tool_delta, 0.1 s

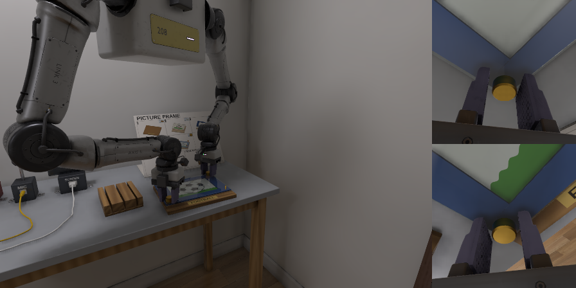R -159 359 694, 0 100 0, 97 0 -25, 32. L -33 360 925, 0 100 -1, -84 1 53, 32. Base. Camera 398, 0 25 97, 100 0 0

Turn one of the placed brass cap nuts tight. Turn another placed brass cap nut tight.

R501500500500500437500 L500500500500500436500 B500500500
